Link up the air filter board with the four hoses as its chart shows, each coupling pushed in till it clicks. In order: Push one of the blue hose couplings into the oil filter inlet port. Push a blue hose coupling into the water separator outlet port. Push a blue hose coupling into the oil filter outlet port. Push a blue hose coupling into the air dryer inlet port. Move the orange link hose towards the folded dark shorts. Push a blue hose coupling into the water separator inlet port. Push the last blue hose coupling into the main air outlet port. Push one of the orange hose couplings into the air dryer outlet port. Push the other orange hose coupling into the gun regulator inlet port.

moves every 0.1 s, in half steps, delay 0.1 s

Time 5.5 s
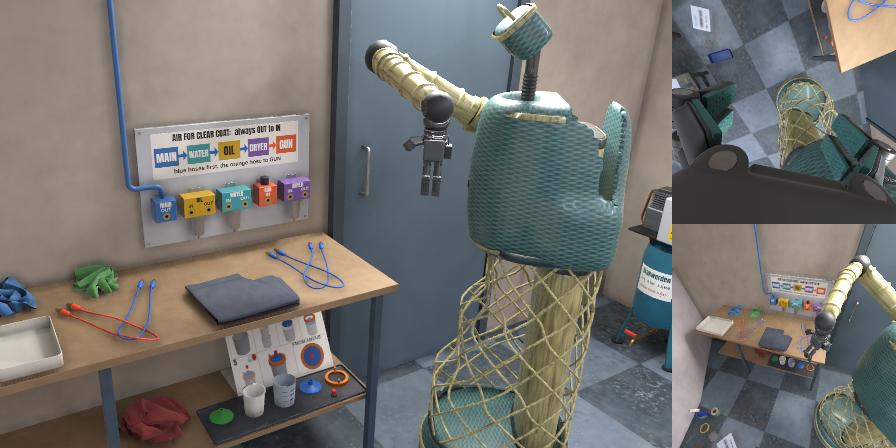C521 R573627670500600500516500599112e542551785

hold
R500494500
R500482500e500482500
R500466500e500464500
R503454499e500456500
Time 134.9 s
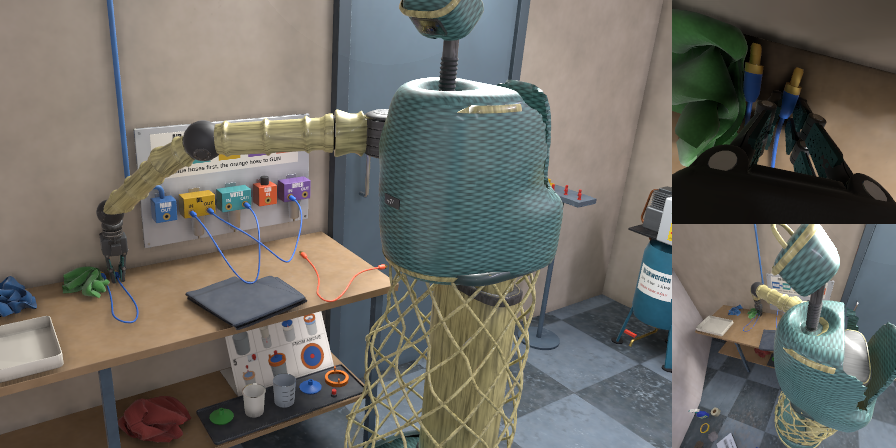C521 R321731727499600501589501545016e410602688

R517468484
R531460477
R553458467e502422454
R573460460e508410449
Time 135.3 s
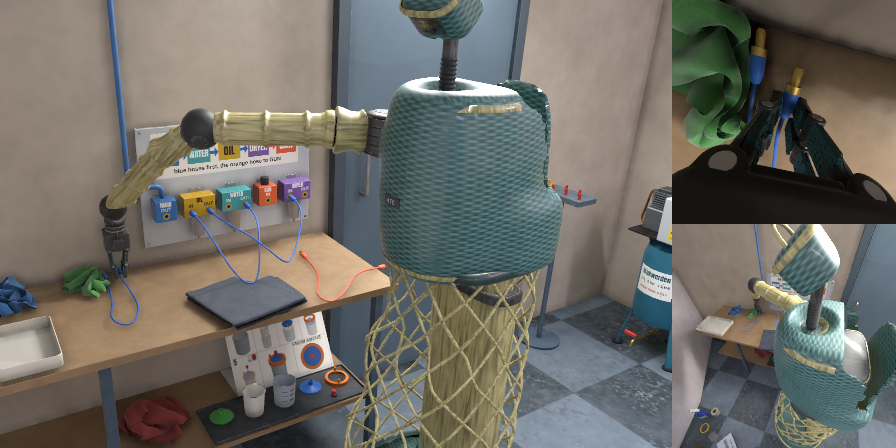C521 R326724723498600500589501545015e410593684

R591464457501498498500e512404453
R606470457499498497500e517402464
R607464459e520404470
R600452467499498497500e524404480
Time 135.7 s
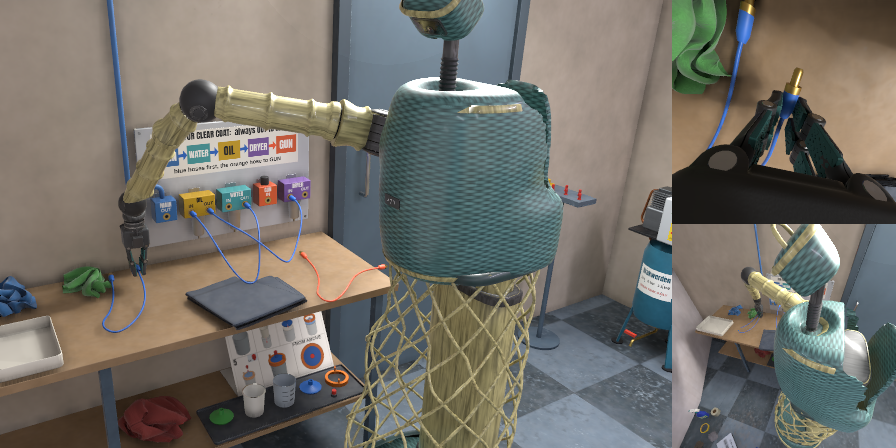C521 R346717715498600500589502546015e413571674

R588434474e530400481
R581418482
R576404487
R572398490
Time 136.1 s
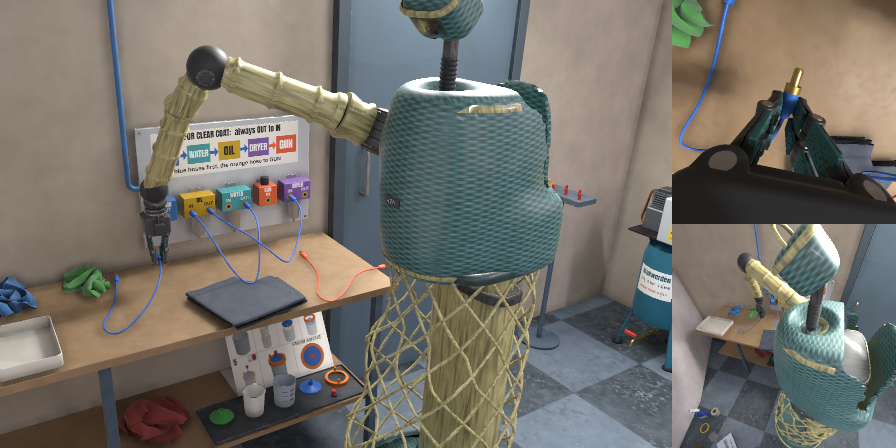C521 R365702710498600500588502547015e420549671

R570398489499498497500
R569398490
R569398490
R570398493501498498500e568412469
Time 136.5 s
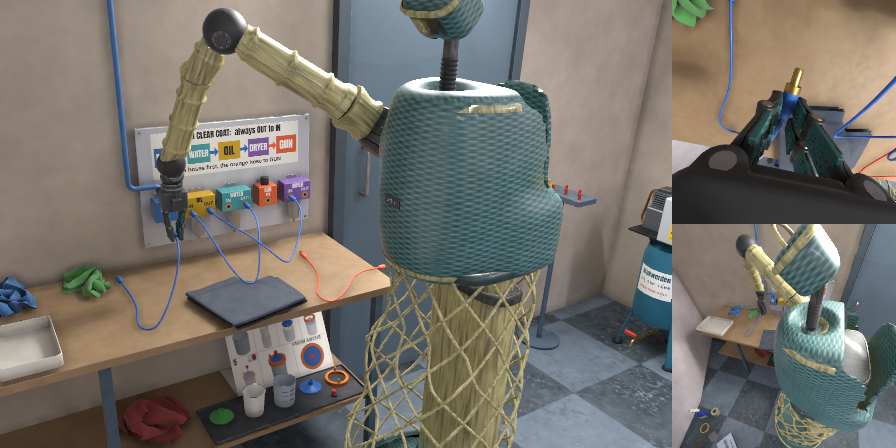C521 R378683709498600500588502548015e431525670

R574404501
R580414511
R588426525
R592436537499498497500
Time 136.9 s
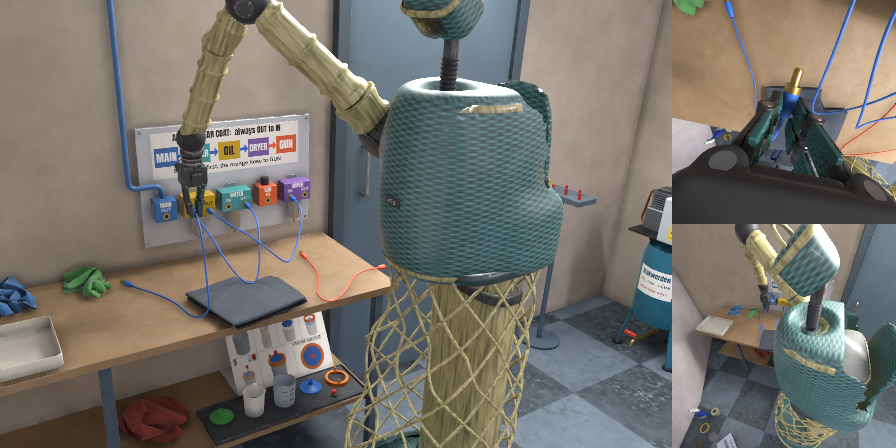C521 R397661710498600501587502549015e447506667

R596444547
R598450550
R596454549
R590464552501498498500e552462527
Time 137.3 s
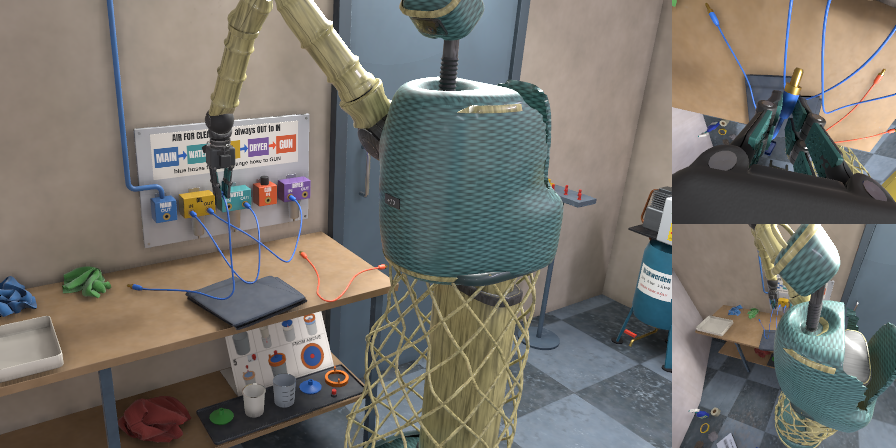C521 R418649721498600500587502549015e462491675

R572490555e524480541
R550520556e497500563
R524556561e465524589
R505584564501498498500e443546608
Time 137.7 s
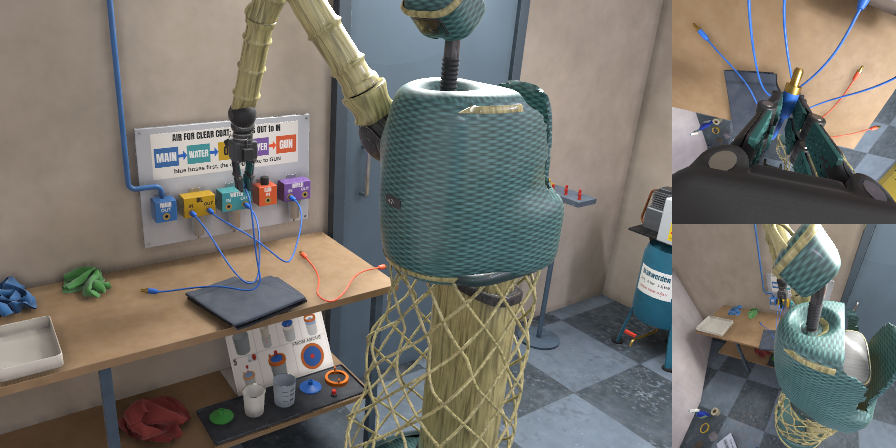C521 R431648731498600501587501550015e468486686

R494596564e437560616
R488594563e440568614
R483586562e448568602
R479574562502498501500e457566586
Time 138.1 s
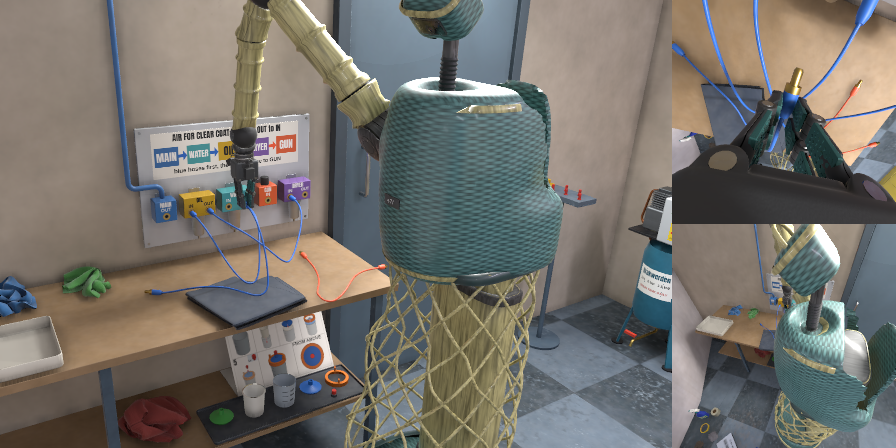C521 R429670747499600500586500551015e455498710

R473558561
R468542556
R474528547
R477514538
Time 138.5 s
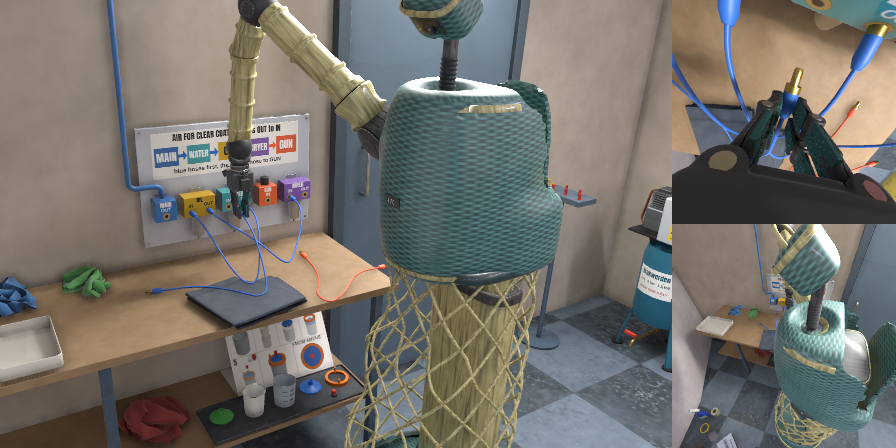C521 R423682759500600501586500552015e446511725

R485504524
R492500514
hold
hold
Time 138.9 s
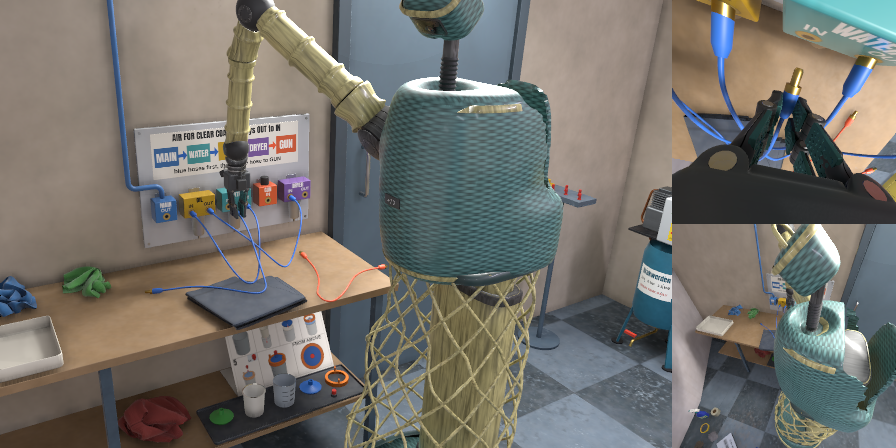C521 R420684764499600501586500551015e444514728

hold
R499496502
R497496505498500499500
R496498507497500498500
R495500509495500497500
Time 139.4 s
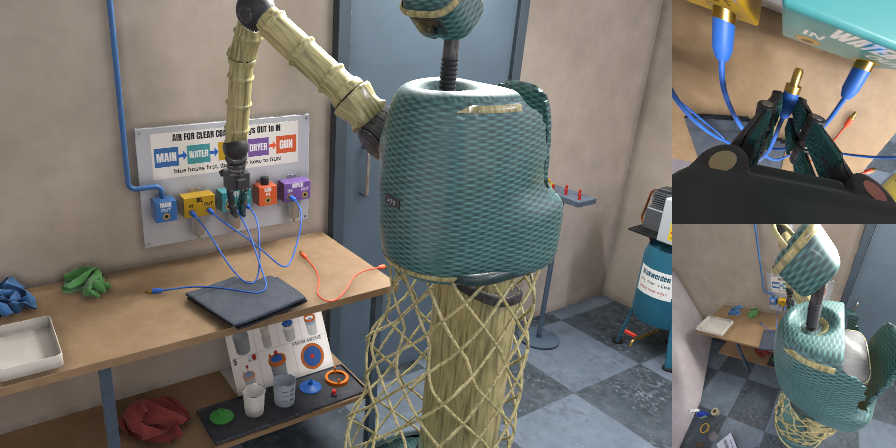C521 R419683765499600501586500551015e444514728

R495498509495500497500
R493498508
R496498507
R496498507
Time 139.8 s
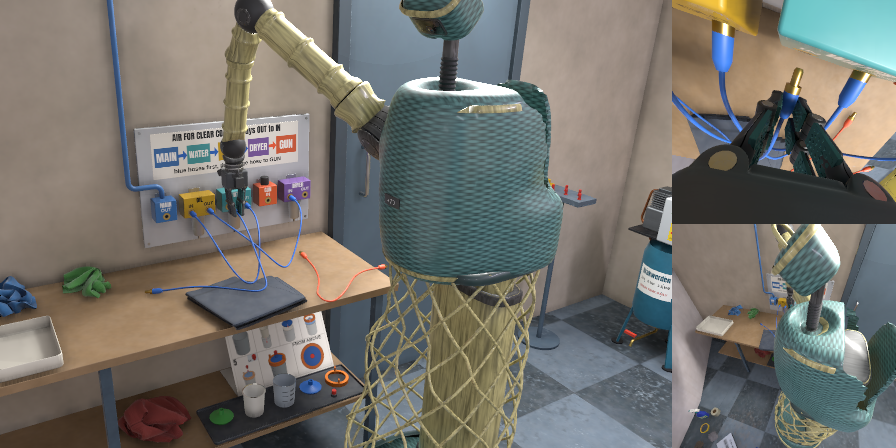C521 R418683767501600498586500552015e443516728

R495498509
R497500510
R497500510
R495498509
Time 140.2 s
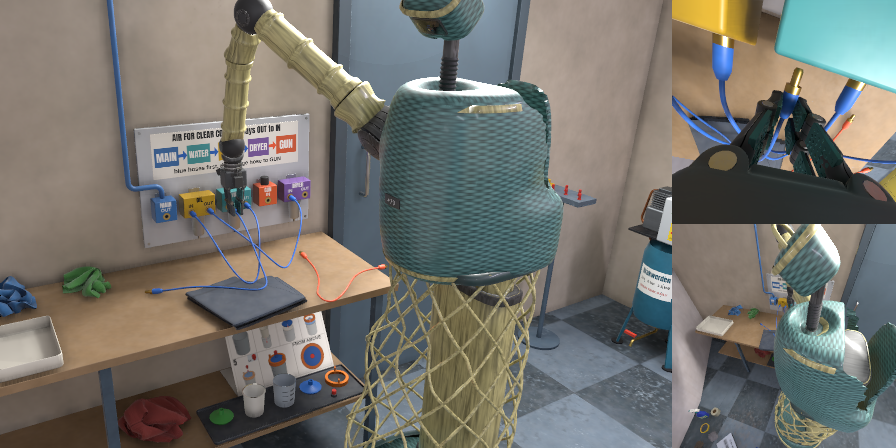C521 R417683769501600498586500552015e443517729

R495498509
R495498509
R495498509
R494500510
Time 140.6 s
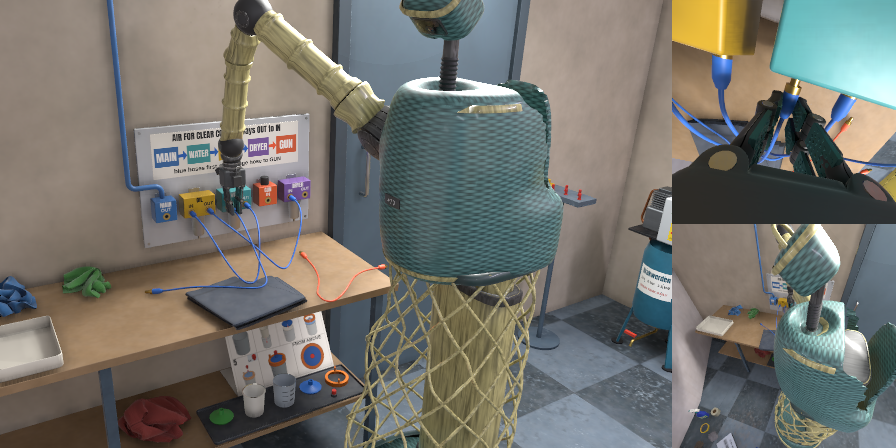C521 R415683771501600498586500551015e442518729

R493500512500500500500
R491500515
R490500517
R491500515
